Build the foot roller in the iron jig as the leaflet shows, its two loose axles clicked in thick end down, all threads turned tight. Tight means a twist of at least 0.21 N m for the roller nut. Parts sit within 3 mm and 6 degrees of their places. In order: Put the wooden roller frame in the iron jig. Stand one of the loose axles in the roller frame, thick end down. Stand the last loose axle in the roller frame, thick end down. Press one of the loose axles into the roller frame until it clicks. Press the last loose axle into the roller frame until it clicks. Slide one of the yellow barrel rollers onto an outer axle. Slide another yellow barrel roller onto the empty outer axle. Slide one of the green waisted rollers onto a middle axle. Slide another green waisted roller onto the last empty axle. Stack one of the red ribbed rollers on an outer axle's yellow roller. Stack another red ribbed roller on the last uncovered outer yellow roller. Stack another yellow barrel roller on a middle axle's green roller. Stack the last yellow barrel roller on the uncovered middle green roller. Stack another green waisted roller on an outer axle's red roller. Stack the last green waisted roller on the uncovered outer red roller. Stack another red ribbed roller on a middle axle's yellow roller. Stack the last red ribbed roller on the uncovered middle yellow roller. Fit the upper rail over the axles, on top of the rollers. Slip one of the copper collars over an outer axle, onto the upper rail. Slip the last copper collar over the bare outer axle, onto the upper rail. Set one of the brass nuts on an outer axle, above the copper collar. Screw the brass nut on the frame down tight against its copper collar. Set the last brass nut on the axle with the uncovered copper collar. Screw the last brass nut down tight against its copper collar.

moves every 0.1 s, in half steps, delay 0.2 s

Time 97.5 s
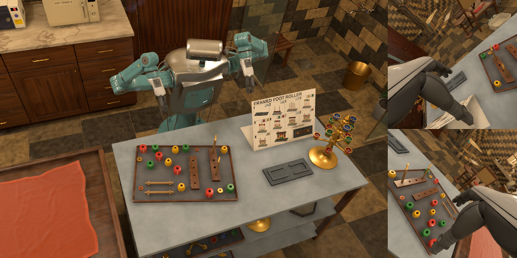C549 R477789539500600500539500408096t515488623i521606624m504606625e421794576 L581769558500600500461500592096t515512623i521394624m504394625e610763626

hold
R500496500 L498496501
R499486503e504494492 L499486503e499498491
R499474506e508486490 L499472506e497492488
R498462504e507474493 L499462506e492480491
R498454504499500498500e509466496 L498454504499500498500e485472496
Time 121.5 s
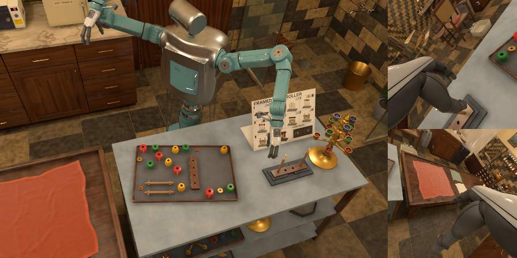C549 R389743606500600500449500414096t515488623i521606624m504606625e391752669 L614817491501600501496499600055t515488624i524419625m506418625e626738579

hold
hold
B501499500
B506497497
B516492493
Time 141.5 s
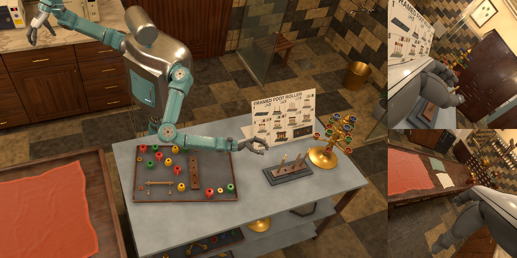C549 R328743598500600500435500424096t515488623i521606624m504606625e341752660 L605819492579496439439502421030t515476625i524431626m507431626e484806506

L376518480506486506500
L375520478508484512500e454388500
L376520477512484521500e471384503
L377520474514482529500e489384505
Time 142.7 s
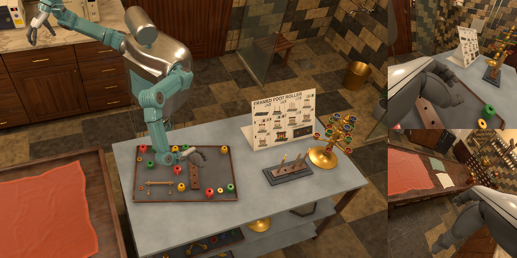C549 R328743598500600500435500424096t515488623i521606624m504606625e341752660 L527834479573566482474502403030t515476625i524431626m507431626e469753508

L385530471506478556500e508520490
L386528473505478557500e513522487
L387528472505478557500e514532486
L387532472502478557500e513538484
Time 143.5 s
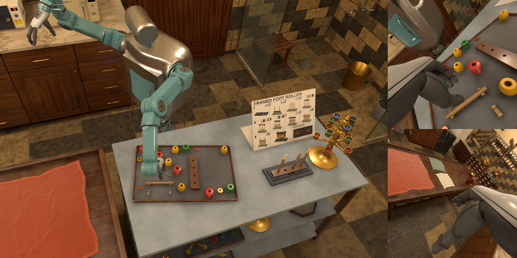C549 R328743598500600500435500424096t515488623i521606624m504606625e341753659 L477850470506600501502501400030t515476625i524431626m507431626e473767504

L493540497e499534498
Le500514500
L502504499
hold
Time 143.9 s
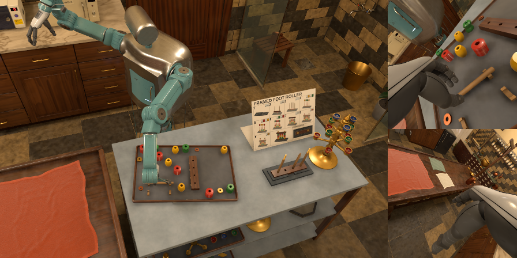C549 R328743598500600500435500424096t515488623i521606624m504606625e341753659 L474858469500600500505500400030t515476625i524431626m507431626e473774503

hold
hold
L500514500t500496499i499501500m500502499
L501526502t500497500i500503500m500503500e496528501
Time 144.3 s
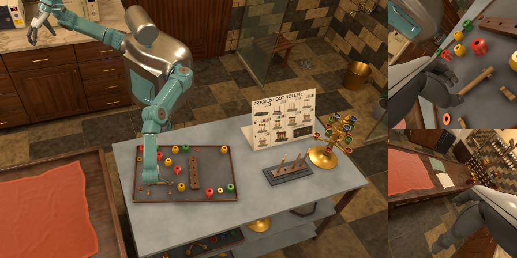C549 R328743598500600500435500424096t515488623i521606624m504606625e341752660 L474858469500600500505500400030t515476625i524431626m507431626e473774503

L503532501i500503500e492540503
L500530500t500499500e495538503
L500518500
hold
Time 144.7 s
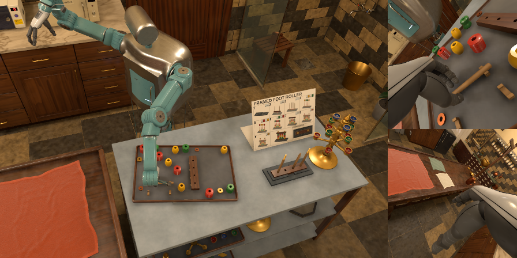C549 R328743598500600500435500424096t515488623i521606624m504606625e341753659 L474864469500600500505500400025t515473625i524434626m507433626e472781504

L500500500
hold
Lt500497500i500503500m500504500
Lt500495500i500505500m500506500
Li500506500m500506500
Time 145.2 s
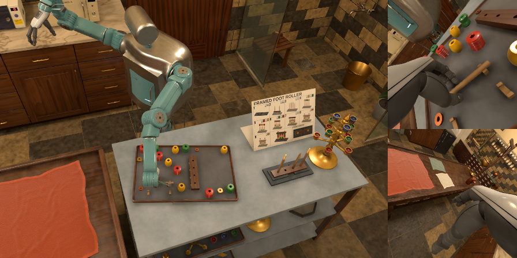C549 R328743598500600500435500424096t515488623i521606624m504606625e341753659 L474865469500600500505500400021t516471624i524435626m507435626e472782504

Lt499495500i500506500m500506499
Lt499495500i500506500m500506500
Li500506500m500506500
Lt500497500i500501500m500501500
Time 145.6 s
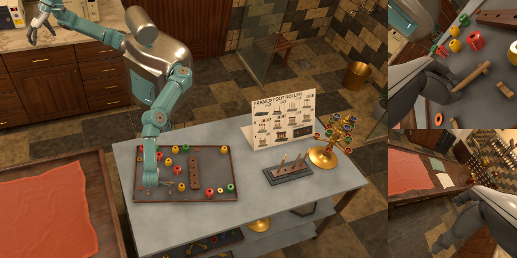C549 R328743598500600500435500424096t515488623i521606624m504606625e341753659 L474865469500600500505500400010t515466625i524441626m507441626e472782504

Lt501495498i499503499m499503498
Lt501489496i498505497m499505496
Lt502485495i498508497m499508496
Lt501486495
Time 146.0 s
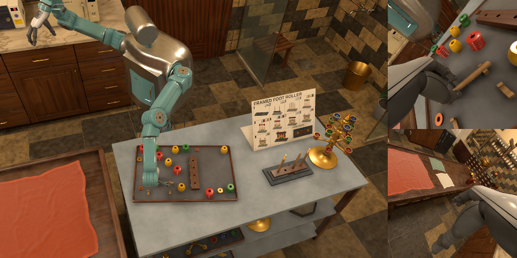C549 R328743598500600500435500424096t515488623i521606624m504606625e341753659 L474865469500600500505500400008t515465624i524442626m506442626e472782504

hold
hold
L502486499
L506468501500498500500e485480503
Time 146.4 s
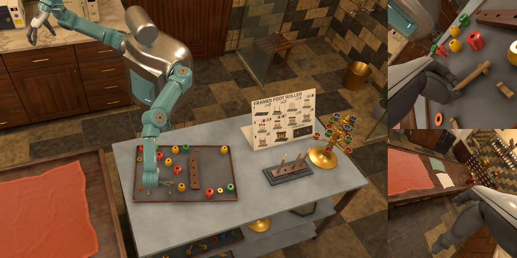C549 R328743598500600500435500424096t515488623i521606624m504606625e341753659 L474865469500600500505500400007t515464624i524442626m506442625e472782504

L530450509500492500500e480458506
L556442515500484500500
L579444522500478500500
L593452524500474500500
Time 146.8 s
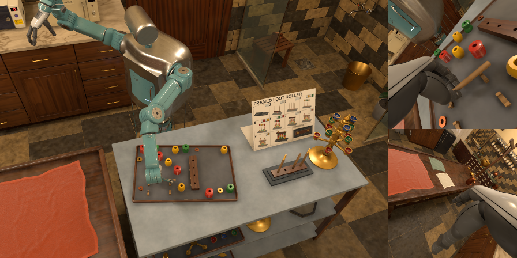C549 R328743598500600500435500424096t515488623i521606624m504606625e341753659 L482854471500600499513499401007t515464624i524442626m506442625e469773505

L599456525502472499500
L600458527502472499500
L597458526502474499500
L589460525502476499500
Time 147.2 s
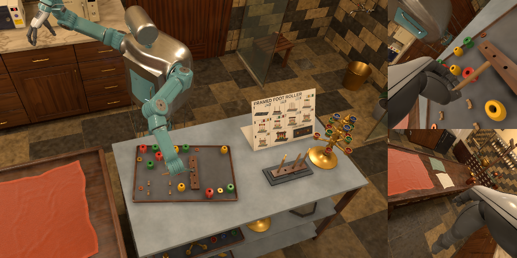C549 R328743598500600500435500424096t515488623i521606624m504606625e341753659 L501846476500600500531500405007t515464624i524442626m506442625e475762503

L567470518500482500500
L541482511500488500500
L519492504
L506498501502498499500
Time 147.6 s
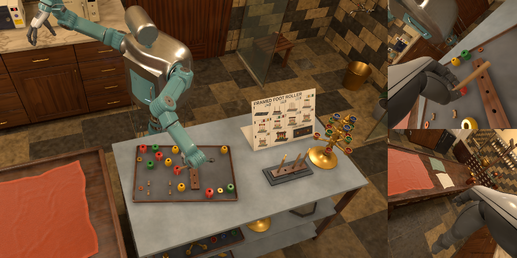C549 R329743598500600500435500424096t515488623i521606624m504606625e341753659 L516839480499600500544500410007t515464624i524442626m506442625e483757501

hold
L500500500
B499501501
B496503510
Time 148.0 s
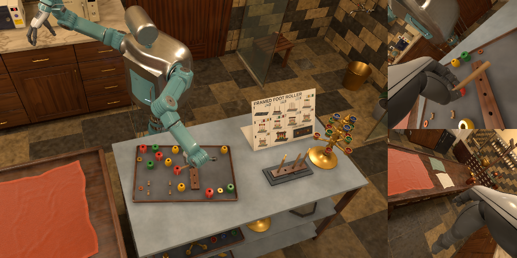C549 R328743598500600500435500424096t515488623i521606624m504606625e341753659 L516839480500600500545500411007t515464624i524442626m506442625e484757501

B490508525
B483513541
B478517554
B475519562
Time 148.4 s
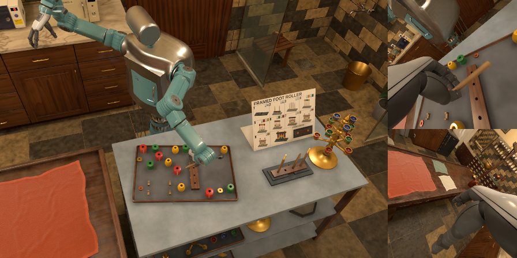C549 R338743586500600500443500418096t515488623i521606624m504606625e344753651 L536839486500600500553500415007t515464624i524442626m506442625e498757504

B474519565
B476518561
B479515551
B485511538
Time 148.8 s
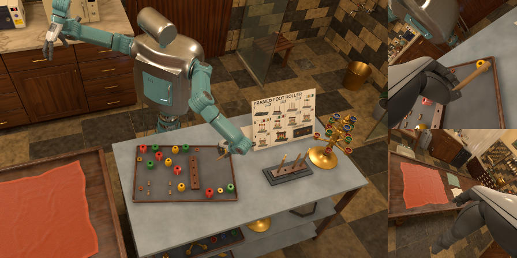C549 R359743568500600500458500409096t515488623i521606624m504606625e354752630 L571839503500600500567500425007t515464624i524442626m506442625e534757515

B492506522
hold
hold
hold
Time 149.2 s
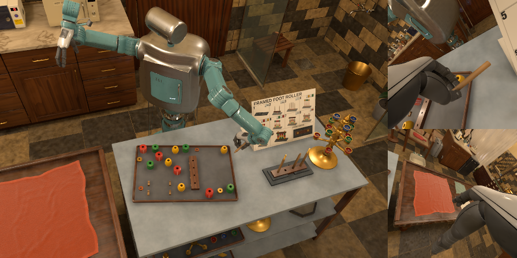C549 R369743560500600500465500406096t515488623i521606624m504606625e360752622 L586839513499600500572500431007t515464624i524442626m506442625e548757522

hold
hold
hold
hold
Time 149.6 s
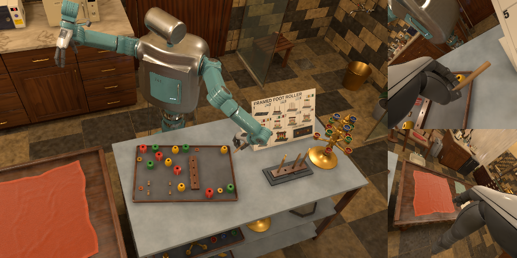C549 R368743561500600500465500406096t515488623i521606624m504606625e359753622 L585839512500600500572500431007t515464624i524442626m506442625e547757521

hold
hold
L513500506503508498500
L531500513507520493500
L553502525513536487500
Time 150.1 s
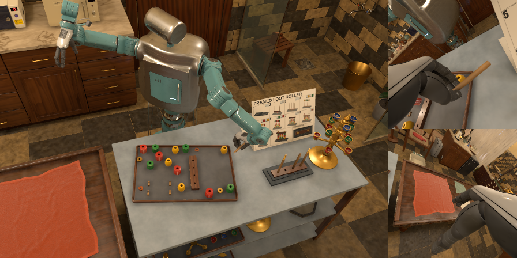C549 R368743561500600500465500406096t515488623i521606624m504606625e359753622 L585839512500600500572500430007t515464624i524442626m506442625e547758521

L570502533517548482500
L578500534518556481500
L582494532519558482500
L581488528523560484500
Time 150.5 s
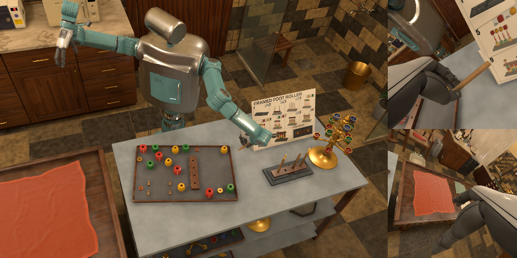C549 R368743561500600500465500406096t515488623i521606624m504606625e359753622 L600839519514599510544503410007t515464624i524442626m506442625e546764520

L577482521525560488500t500487496i499508497m499508496
L572478514528558491500
L566474509530556492500
L563472504533556495500
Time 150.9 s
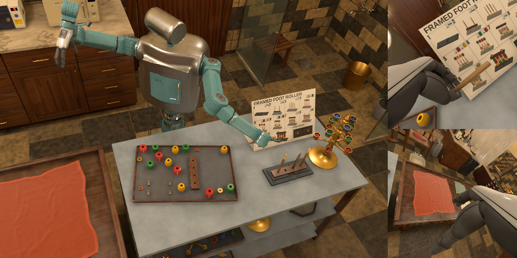C549 R368743561500600500465500406096t515488623i521606624m504606625e359753622 L616836524527595517508515401007t515465624i524443625m506443625e543770519

L558470497535556498500
L555470492538554499500
L550470488539552500500
L545470484540550502500
